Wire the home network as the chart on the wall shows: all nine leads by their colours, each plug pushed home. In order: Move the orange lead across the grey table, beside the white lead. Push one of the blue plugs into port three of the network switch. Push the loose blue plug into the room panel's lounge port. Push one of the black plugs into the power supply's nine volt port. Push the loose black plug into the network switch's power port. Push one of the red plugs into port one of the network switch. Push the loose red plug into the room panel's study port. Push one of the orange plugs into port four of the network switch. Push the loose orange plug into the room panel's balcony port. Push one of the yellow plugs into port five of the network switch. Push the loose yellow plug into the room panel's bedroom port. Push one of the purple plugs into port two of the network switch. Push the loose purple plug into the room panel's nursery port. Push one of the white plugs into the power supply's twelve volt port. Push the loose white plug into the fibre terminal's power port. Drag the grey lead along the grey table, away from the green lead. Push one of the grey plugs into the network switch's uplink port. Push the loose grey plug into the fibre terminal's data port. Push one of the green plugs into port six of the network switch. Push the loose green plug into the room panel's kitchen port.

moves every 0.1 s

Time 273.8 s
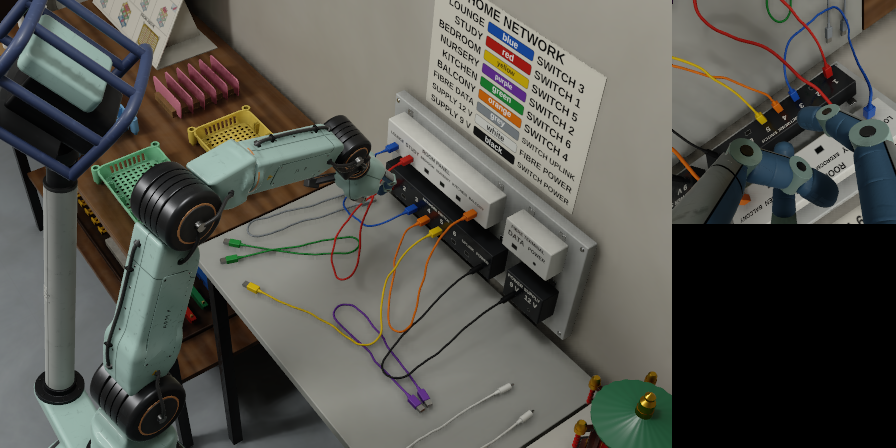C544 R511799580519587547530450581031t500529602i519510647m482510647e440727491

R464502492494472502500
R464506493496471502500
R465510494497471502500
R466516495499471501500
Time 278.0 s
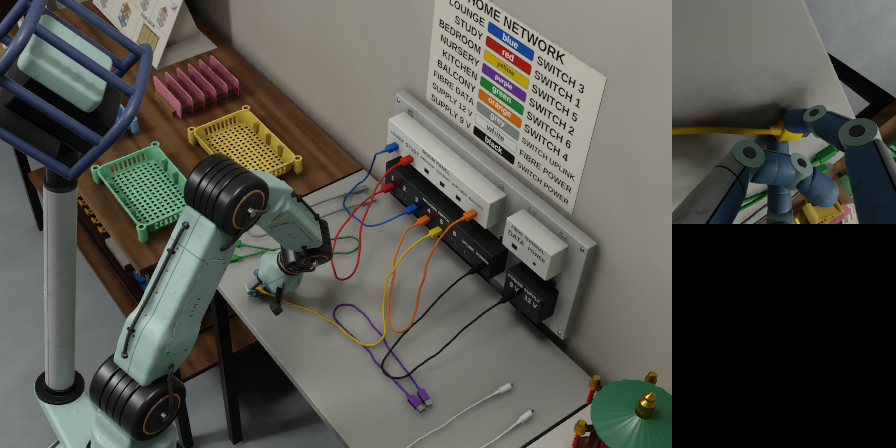C544 R459860572456585529429448547020t500528602i512501643m488501643e455739511

R506464497498514497500
R509457496498519497500
R514453493497523498500
R517453492498526498500
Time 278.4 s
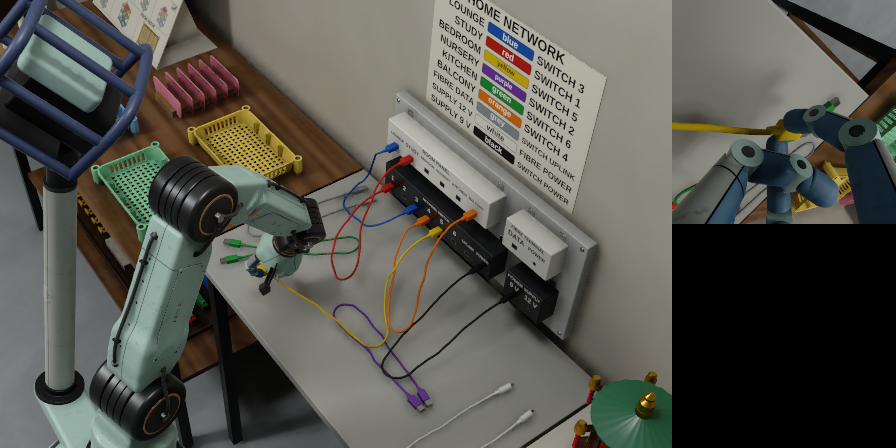C544 R463843570469588536442452567020t500528602i512501643m488501643e444729497

R520454492498528499500
R521458492498528500500
R523463493499528500500
R524465494500529499500
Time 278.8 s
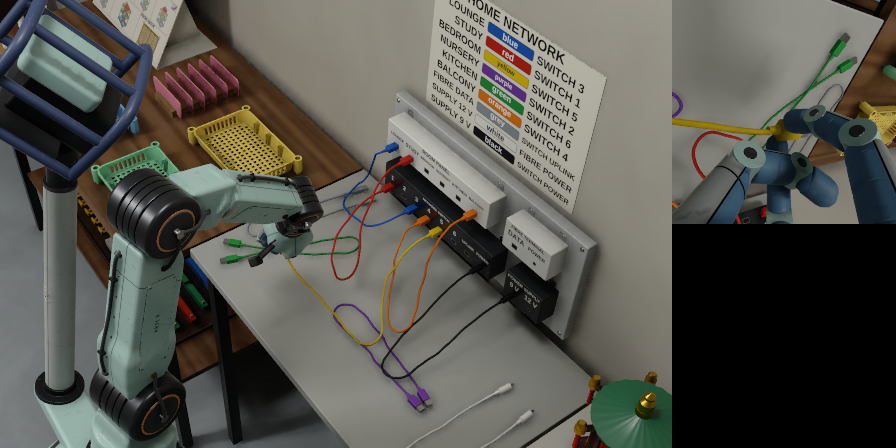C544 R473824567487589544475454585020t500528602i512501643m487501643e433724484

R526468496500530499500
R527472498501529500500
R528474501501529500500
R529476504502529499500
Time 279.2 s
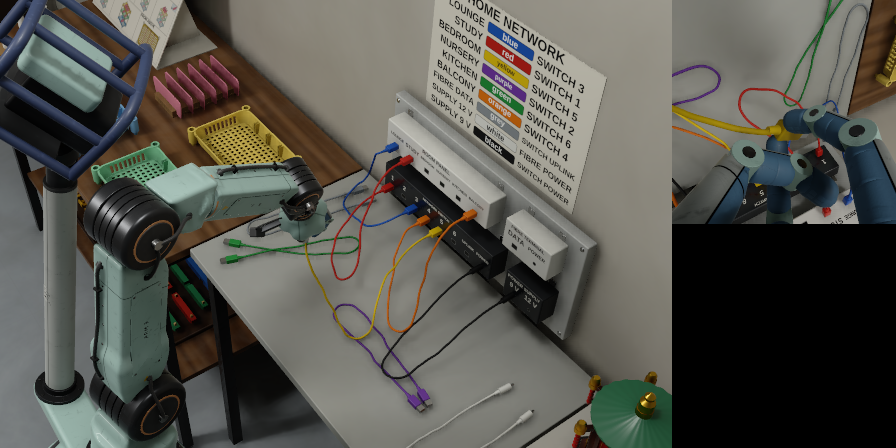C544 R484813565505589546509454588020t500528602i512501643m487501643e428723478

R531480508502529499500
R534483513502529499500
R536487520502528498500
R538490526502528497500
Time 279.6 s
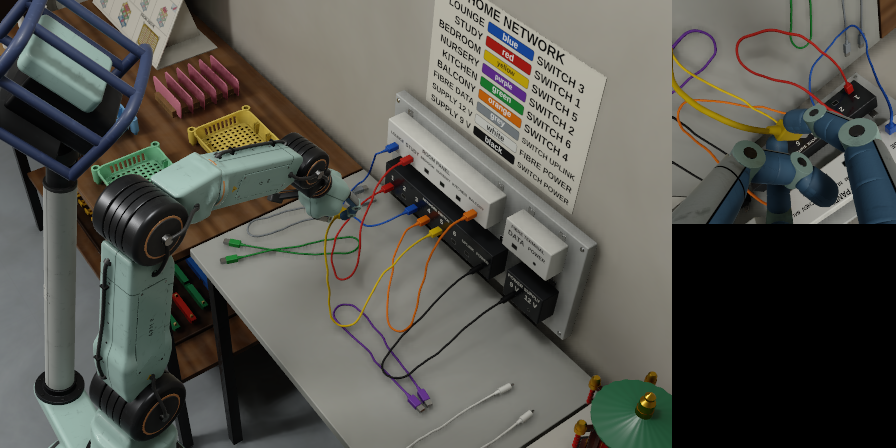C544 R501803571528587540548451573020t500528602i512501643m487500643e431724482

R539496530501525497500
R539501533501521498500
R538505536502516498500
R538508537501513498500
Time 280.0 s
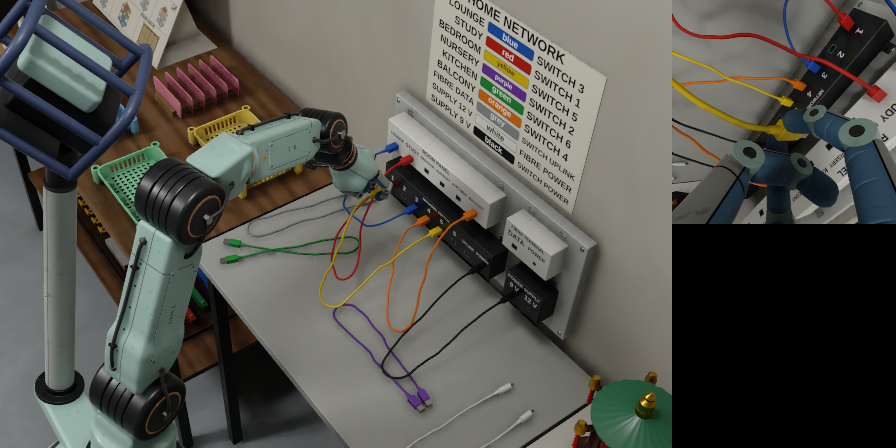C544 R516802583541586531566449555020t500528602i512501643m488500643e443729498

R534511533501509498500
R530512530501505498500
R523509523
R516507516500501500500
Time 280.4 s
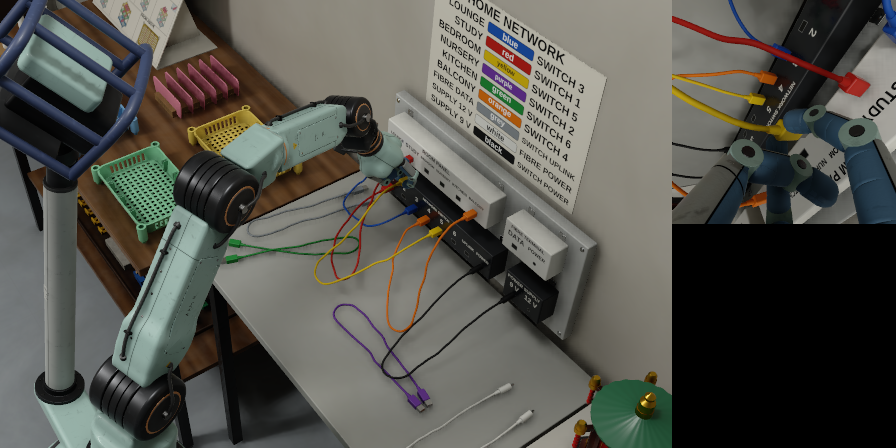C544 R532806598546585527571447547020t500528602i512501643m488500643e453739512

R508504508
hold
hold
hold
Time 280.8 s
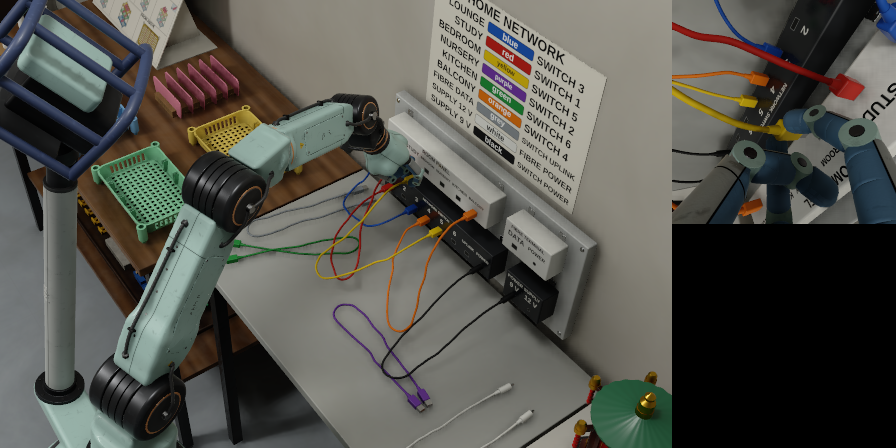C544 R534807600546585526571447546020t500528602i512501643m488500643e455741514

hold
hold
R500500500500499499500
R502500501500498498500
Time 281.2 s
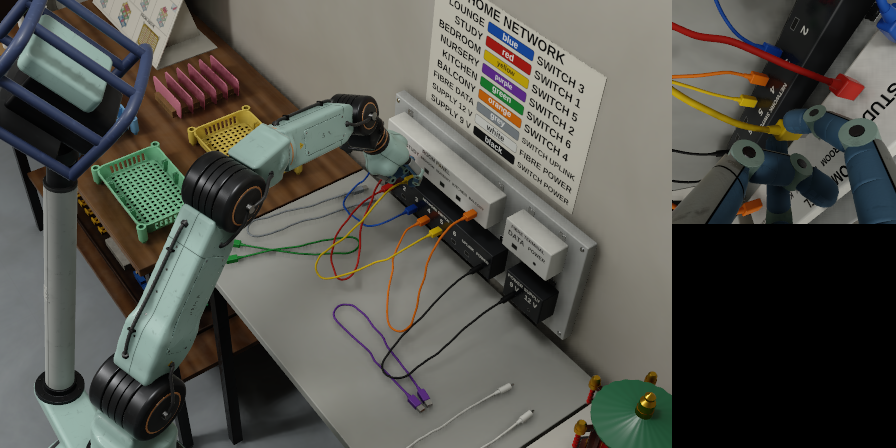C544 R534807600546585527571447546020t500528602i512501643m488500643e455740514

R503499502500497498500
R504499503501496497500
R504500503501495497500
R504500503
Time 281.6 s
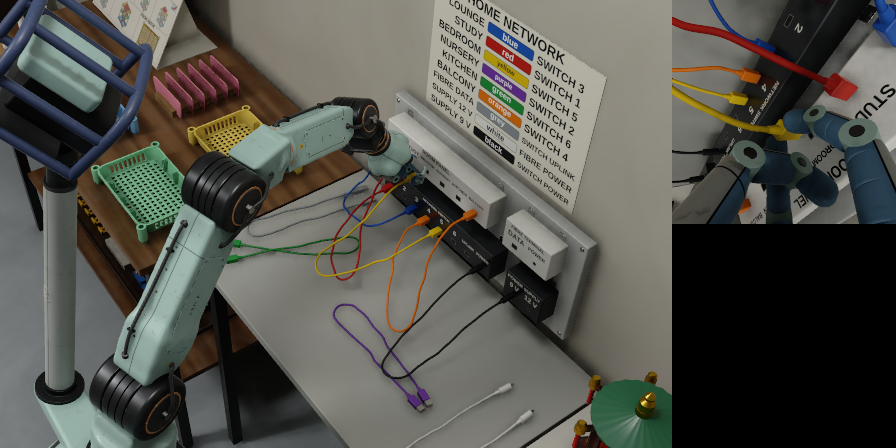C544 R535807601548583530566444549020t500528602i512501643m488500643e455740514

R505500503500499499500
R505500503
R504500503
R504500503501500499500
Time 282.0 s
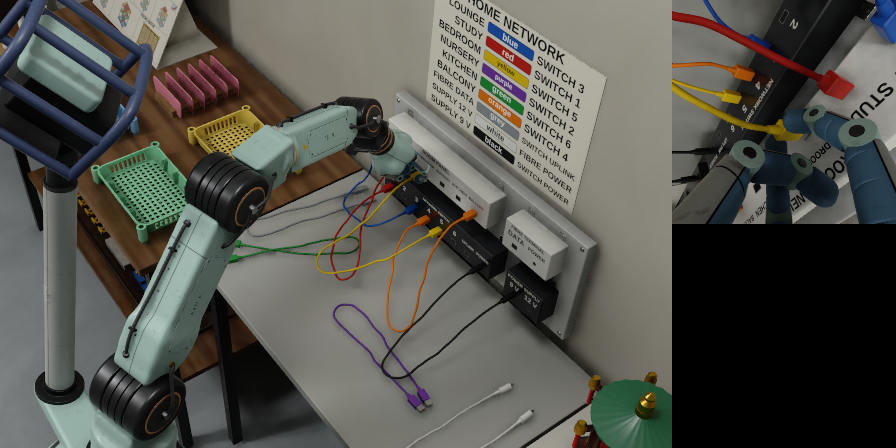C544 R537807602548582530565443551020t500528602i513501643m488499643e456742515

R504500503502499498500
R505501503
R505500503
R506501504
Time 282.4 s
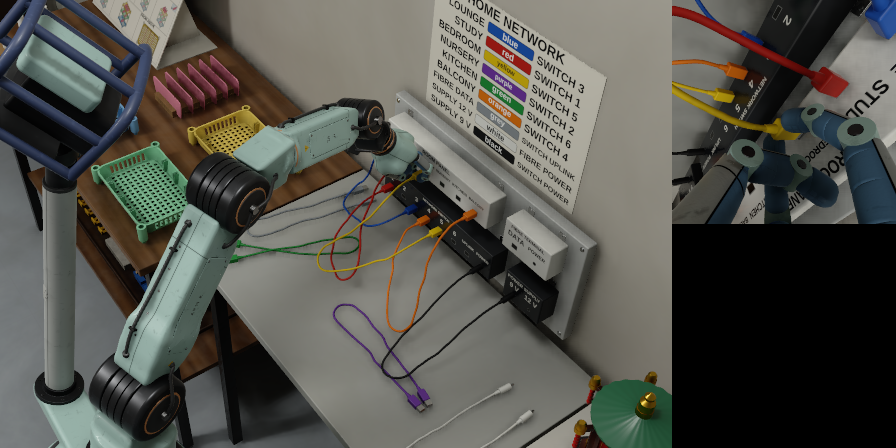C544 R539807603550581532563441550020t500528602i513499643m488498642e456742515

R505501504
R506501504
R507502505
R508502505
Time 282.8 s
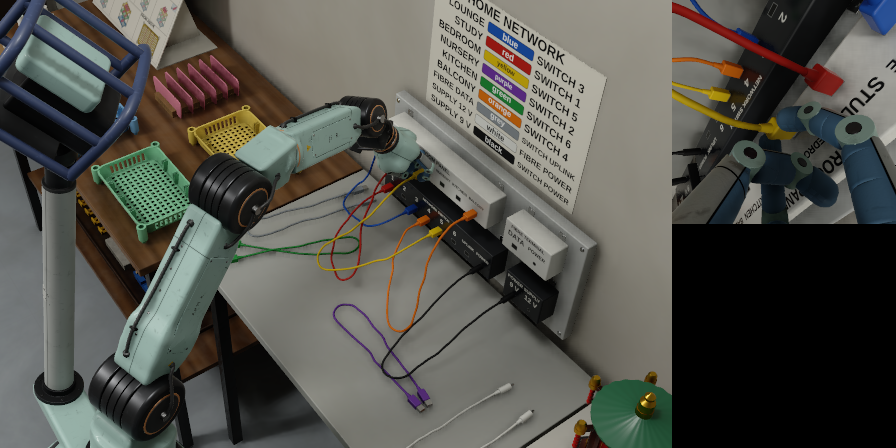C544 R540807604549581532563441550021t500528602i513495641m488493640e457743517

R508502505
R509502506
R509503506
R508503505
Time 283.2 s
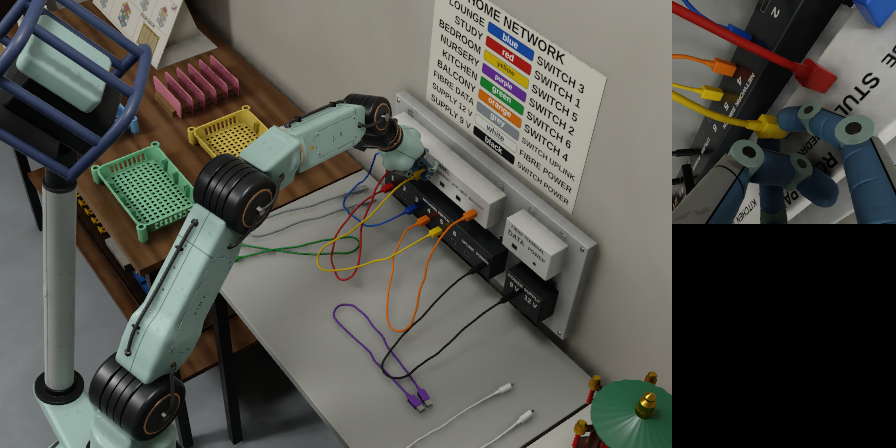C544 R542807606549581532563441550022t500528602i513496641m488492640e459745518

R506502504
hold
R505502503
hold
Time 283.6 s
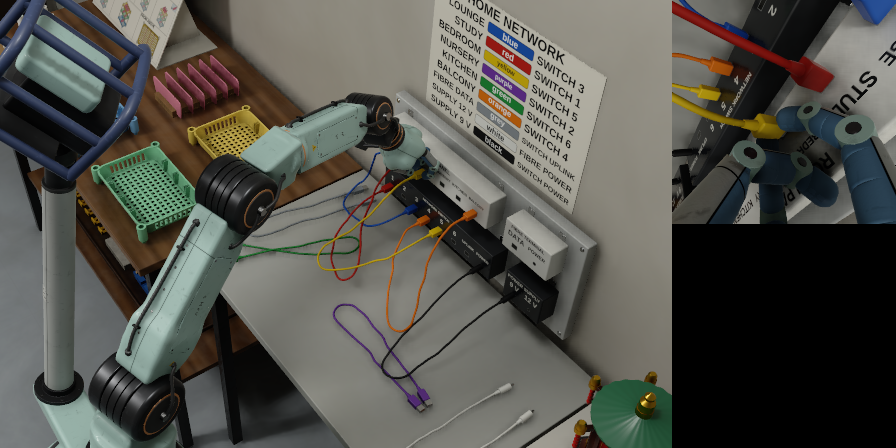C544 R543807606549581532563441550022t500528602i513495641m488492640e459746519

hold
R500503500
R497503497
R497502497
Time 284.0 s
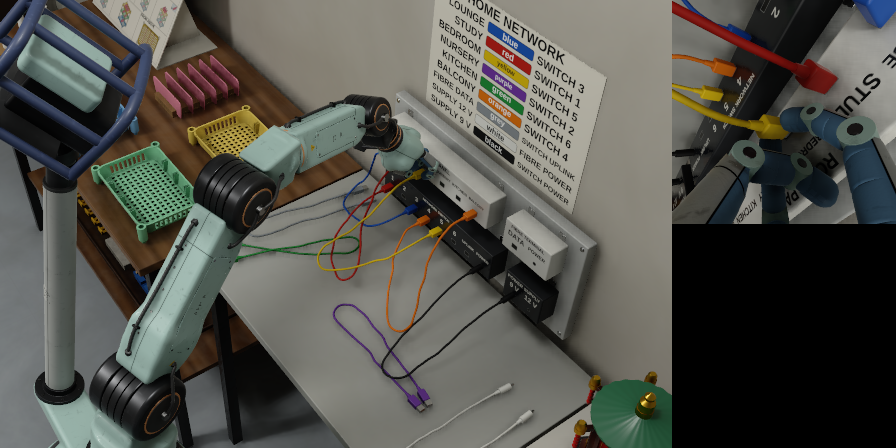C544 R542807605550581533563441550020t500528602i513499643m488495641e458745518

hold
hold
hold
Ri510506498m489506499
hold
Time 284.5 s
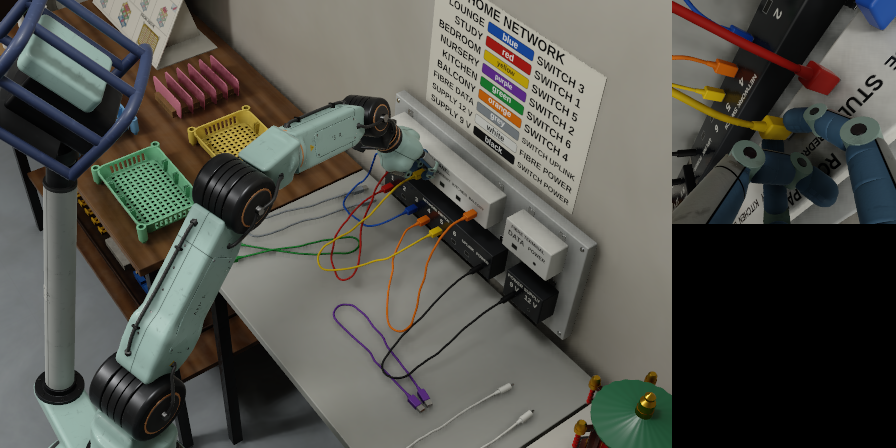C544 R541807605549581532563441550022t500528602i515501642m486498640e458744517

Ri511506498m489506498
Ri512507500m489507501
Ri511508502m496503502
R501500501i509509504m499503505
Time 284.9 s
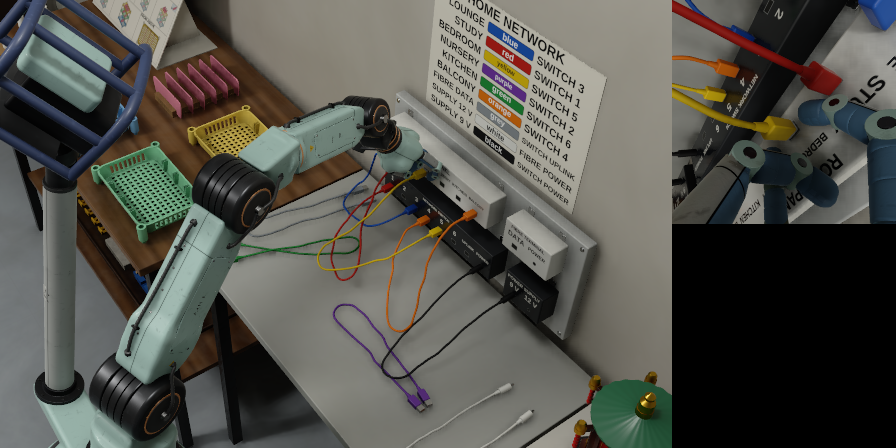C544 R541807605550581532563441550038t500528602i527506641m476503641e458744517

Ri503507505m504501504
Ri493504504m508500503
R501501502500501500500i485502503m509500503
R502501502i484504503m507500501
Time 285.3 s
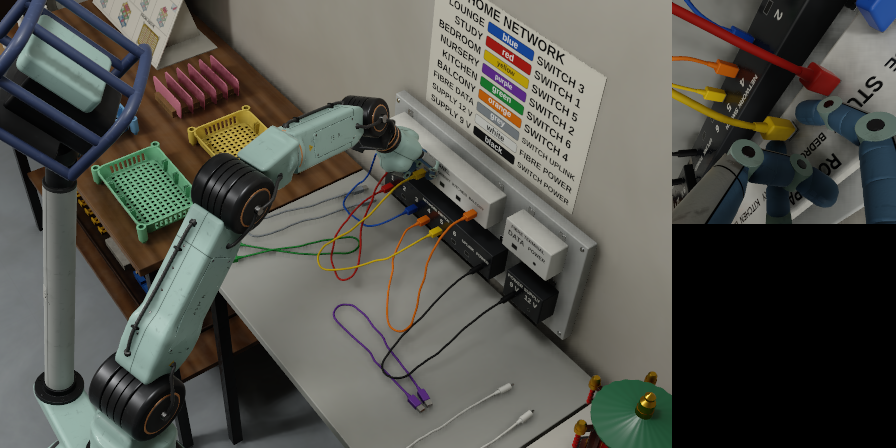C544 R541807605550580532563441550029t500528602i521505644m482503645e458744517

Ri482503500m503500499
hold
Ri506503500m495502500
Ri513505499m493504501
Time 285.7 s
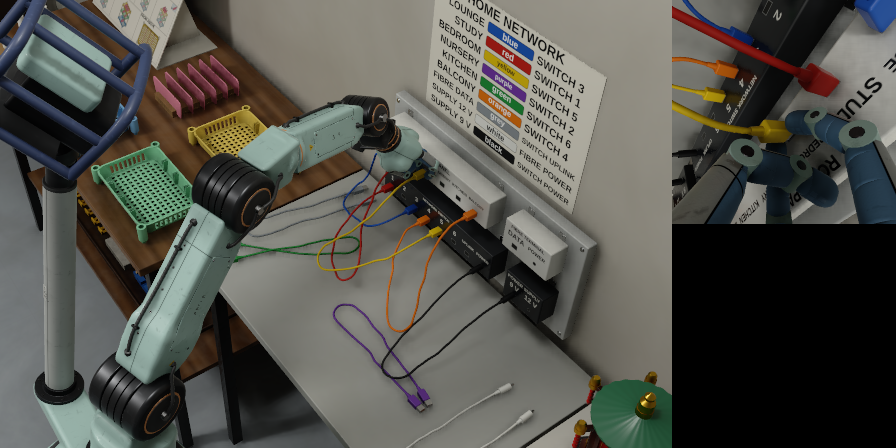C544 R541807605550581532563441550024t500528602i513503644m483502644e458744518

Ri512503498m491506502
Ri513505498m491508503
Ri511507501m492509504
Ri506507504m495510505
